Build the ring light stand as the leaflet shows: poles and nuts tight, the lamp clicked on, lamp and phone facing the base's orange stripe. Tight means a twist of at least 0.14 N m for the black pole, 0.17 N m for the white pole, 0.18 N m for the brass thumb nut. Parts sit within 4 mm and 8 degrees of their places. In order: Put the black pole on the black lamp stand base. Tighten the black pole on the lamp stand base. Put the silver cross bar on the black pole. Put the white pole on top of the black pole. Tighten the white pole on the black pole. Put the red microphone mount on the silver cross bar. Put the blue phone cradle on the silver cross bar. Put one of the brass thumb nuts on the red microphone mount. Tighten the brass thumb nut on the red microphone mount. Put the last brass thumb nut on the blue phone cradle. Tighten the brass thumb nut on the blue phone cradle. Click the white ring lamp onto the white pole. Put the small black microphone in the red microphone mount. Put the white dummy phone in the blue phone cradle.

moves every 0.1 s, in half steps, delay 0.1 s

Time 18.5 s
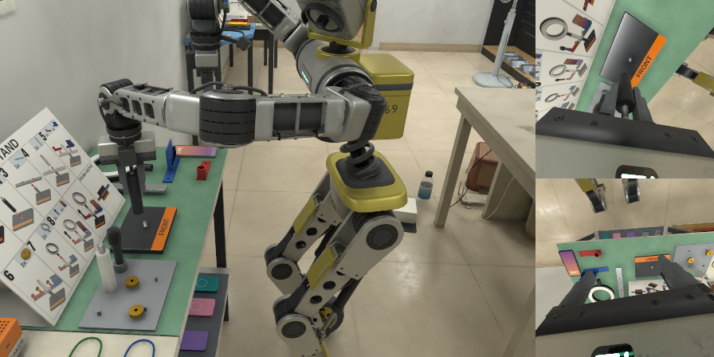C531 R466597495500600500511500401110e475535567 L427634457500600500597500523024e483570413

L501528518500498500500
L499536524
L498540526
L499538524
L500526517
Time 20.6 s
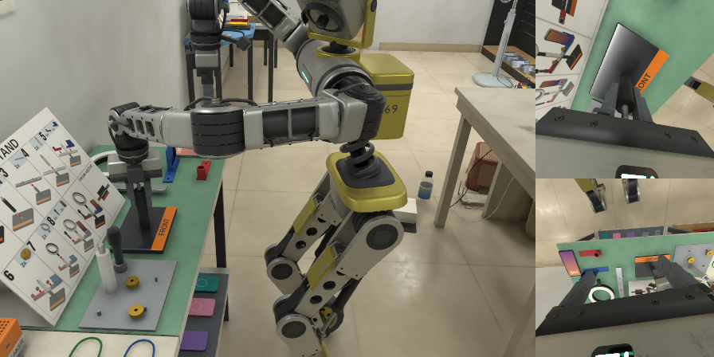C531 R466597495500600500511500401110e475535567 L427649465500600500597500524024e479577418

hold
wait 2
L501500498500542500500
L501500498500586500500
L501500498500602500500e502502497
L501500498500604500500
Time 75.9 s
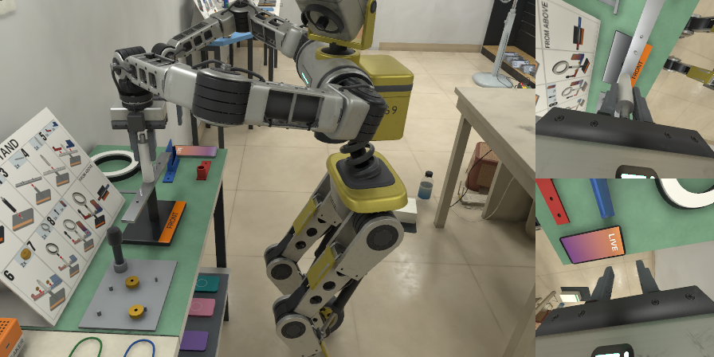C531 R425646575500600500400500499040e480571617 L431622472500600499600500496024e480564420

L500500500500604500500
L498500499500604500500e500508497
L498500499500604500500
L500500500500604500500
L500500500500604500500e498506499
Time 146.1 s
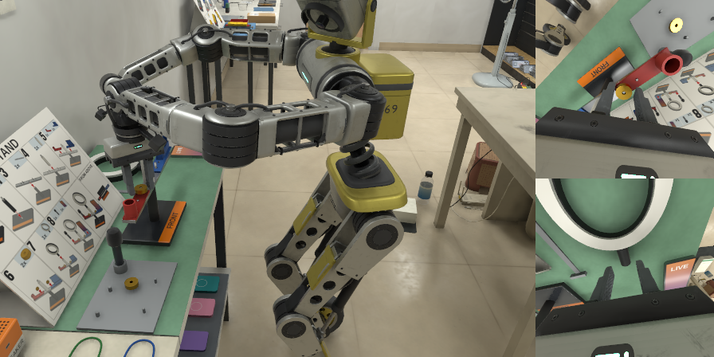C531 R410656538525597498508500600040e457581571 L430633457500600500423500436033e484576409

hold
hold
L500500500500546500489
L500500500500590500500
L500500500500606500500
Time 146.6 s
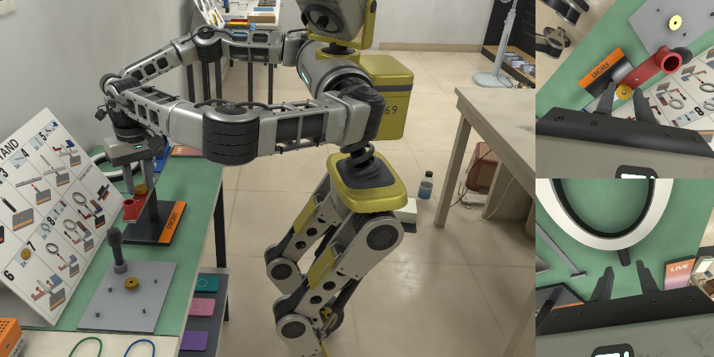C531 R410655538525597498508500600040e457582571 L430633457500600500412500452026e484576410

L500500500500608500500e501502498
L500500500500610500500
L500500500500608500500
L503500500500608500500e501500498
L503500500498602499500
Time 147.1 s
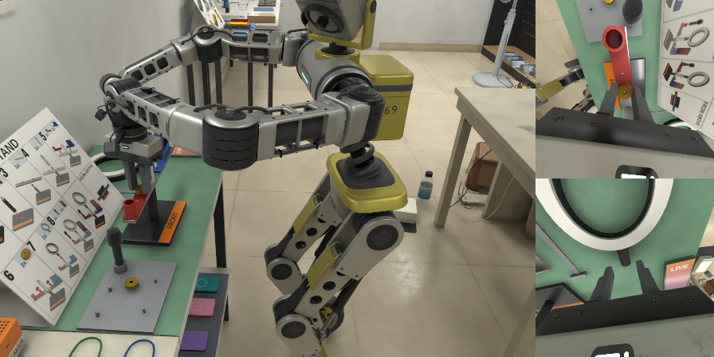C531 R410656538525597498508500600040e457582571 L430633457500600500413499549025e484577409

L503500500498564499500
L504500498498516499510
L504500498500458500508
L502500497500412500500
L500500500500394500500e498494503
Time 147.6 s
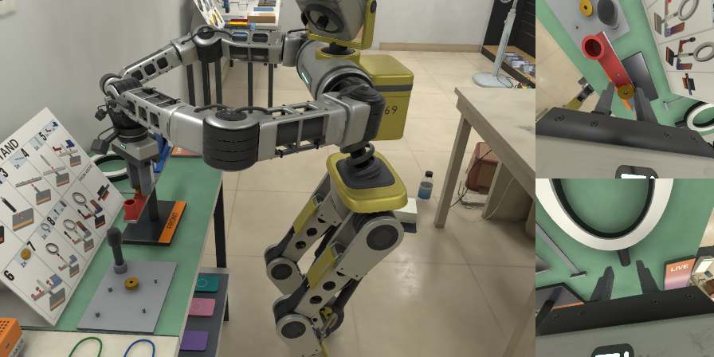C531 R410655538525597498508500600040e457582571 L430633457499600500422499562033e484578409

L499500502501392498500
L500498500500392500500
L501500498500392500500e498494503
L500500500500392500500
L499500502501398498500
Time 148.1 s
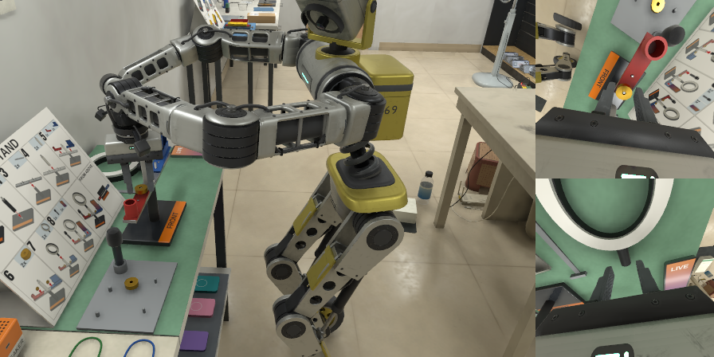C531 R410656538525597498508500600040e457582571 L430633457500600500406500465033e484576409

L500500500501436498500e498496503
L500500500500484500489
L500500500499542502500
L500500500500588500500
L500500497500606500500e501502498
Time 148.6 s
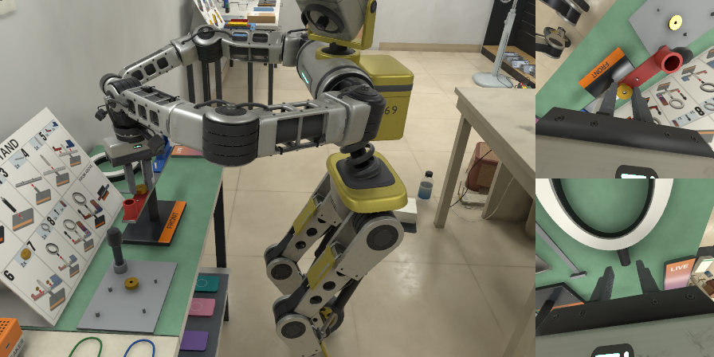C531 R410655538525597498508500600040e457582571 L430633457500600500413500451025e484576410

L501500498500608500500
L501500498500608500500
L501500498500608500500e501500498
L503500500500608500500
L503500500499602502500
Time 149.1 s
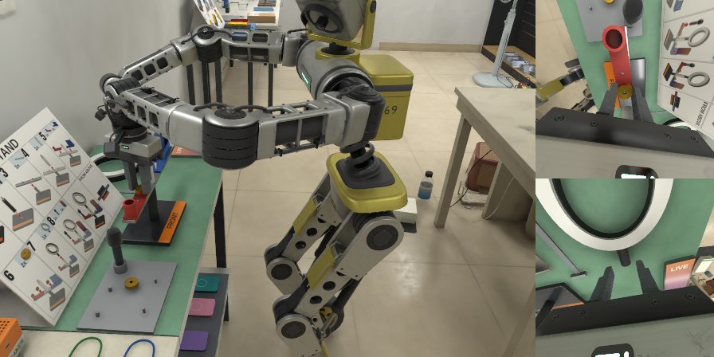C531 R410655538525597498508500600040e457581571 L430633457500600500413500549025e484577409

L503500500500564500500
L504500498498516499508
L504500498498458499500
L503500500500412500500e499494502
L500500500500394500500
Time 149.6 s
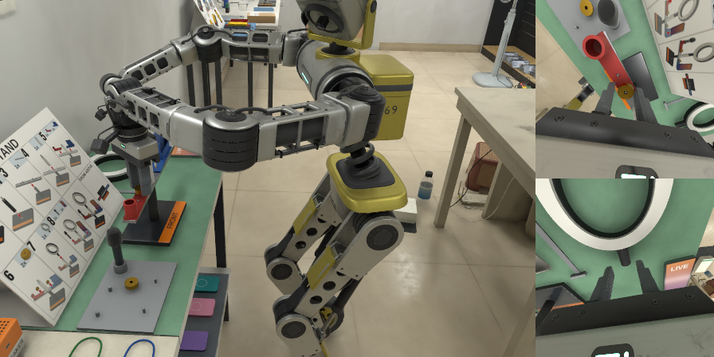C531 R410655538525597498508500600040e457581571 L430633457500600500421500562033e484578409

L500500500500392500500
L500500500500392500500e498494503
L500500500500392500500
L500498500500392500500e503490500
L500500500501400498500
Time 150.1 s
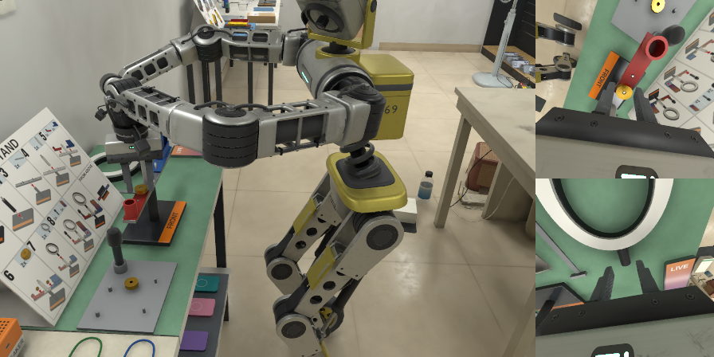C531 R410656538525597498508500600040e457581571 L430633457500600499406500465033e484576409

L500500500500436500500
L500500500500484500489
L500500500500542500500
L498500499500588500500
L498500499500606500500e501500498
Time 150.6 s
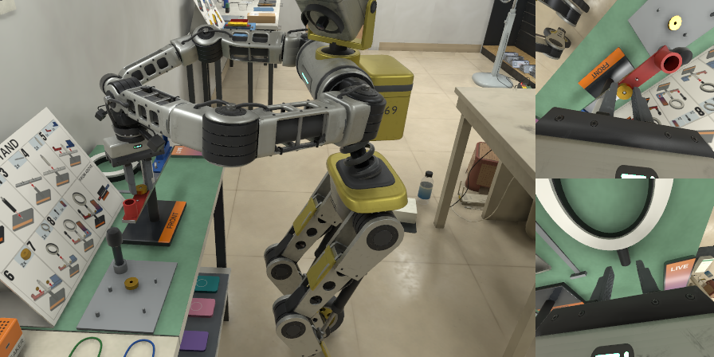C531 R410655538525597498508500600040e457582571 L430633457500600499413500451025e484576410

L500500500500608500500
L500500500500608500500
L502500501500608500500e501502498
L503500500500608500500
L503500500500602500500
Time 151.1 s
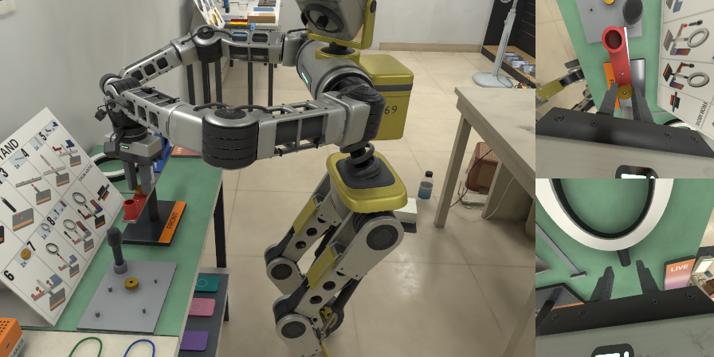C531 R410656538525597498508500600040e457582571 L430633457499600500413500549025e484577409

L503500500500564500500
L503500500498516499508
L504500498498458499500
L503500500500412500500e500494500
L500500500502394501500
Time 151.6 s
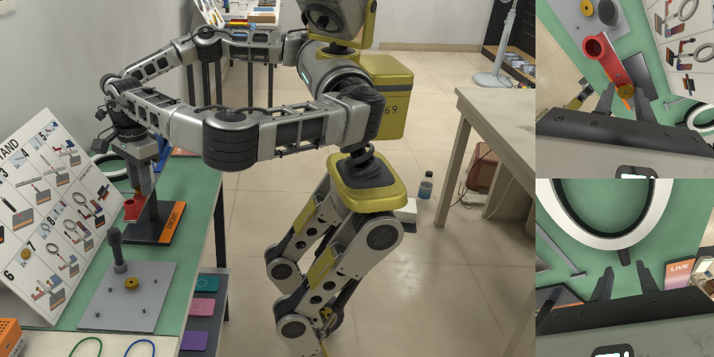C531 R410655538525597498508500600040e457581571 L430633457500600499421500562033e484578409

L499498502502392501500e503490500
L500500500501392498500
L500498500501392498500
L500500500500392500500
L500502500500400500500e499492502
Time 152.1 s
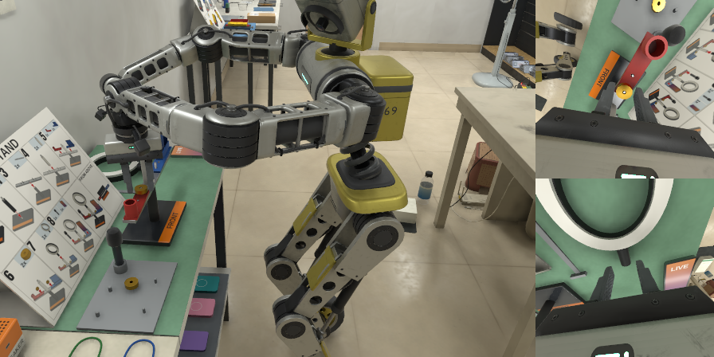C531 R410655538525597498508500600040e457582571 L430633457500600500406500465033e484576409

L500500500500438500500
L500498500500478500500
hold
hold
L500500500500546500489
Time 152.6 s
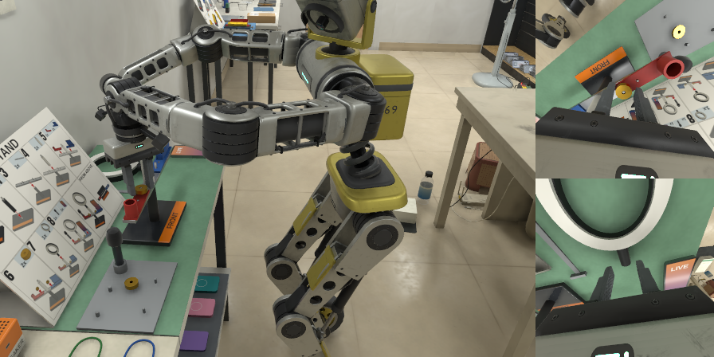C531 R410656538525597498508500600040e457581571 L430633457500600500426500432033e484575409

L500500500500592500500
L498500499500606500500
L500500500500608500500e500500500
L500500500500608500500
L500500500500608500500
